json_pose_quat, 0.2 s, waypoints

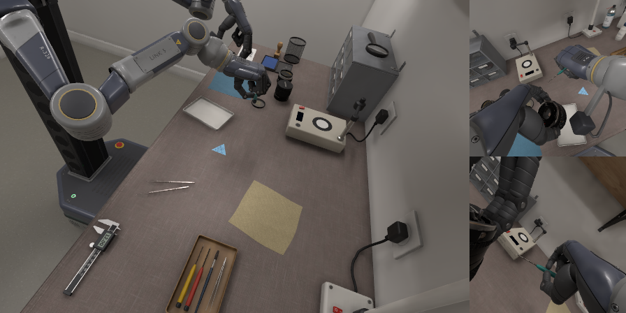R 629 5 169, 45 -1 -89, 85 30 42, 0, tips 18 35 107, 19 54 108, 7 45 64, -10 43 57, -22 42 52. L 496 107 219, -23 -36 -91, -97 0 25, 55, tips 17 -13 125, 24 -83 125, 6 -83 125, -10 -43 55, -22 -42 51. Camera 685 -605 596, -8 65 -75, 94 30 16
{"right": {"position": [0.629, 0.005, 0.169], "rotation": [0.189, 0.575, 0.785, 0.132], "gripper": 0.000, "thumb": [0.018, 0.035, 0.107], "index": [0.019, 0.054, 0.108], "middle": [0.007, 0.045, 0.064], "ring": [-0.010, 0.043, 0.057], "little": [-0.022, 0.042, 0.052]}, "left": {"position": [0.496, 0.107, 0.219], "rotation": [0.213, 0.705, -0.675, 0.041], "gripper": 0.055, "thumb": [0.017, -0.013, 0.125], "index": [0.024, -0.083, 0.125], "middle": [0.006, -0.083, 0.125], "ring": [-0.010, -0.043, 0.055], "little": [-0.022, -0.042, 0.051]}}

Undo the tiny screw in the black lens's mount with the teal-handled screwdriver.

{"right": {"thumb": [0.018, 0.040, 0.105], "index": [0.020, 0.048, 0.105]}, "left": {"position": [0.496, 0.107, 0.220], "gripper": 0.040, "thumb": [0.020, -0.055, 0.111], "index": [0.022, -0.062, 0.122], "middle": [0.006, -0.063, 0.121], "ring": [-0.010, -0.044, 0.055], "little": [-0.021, -0.042, 0.051]}}
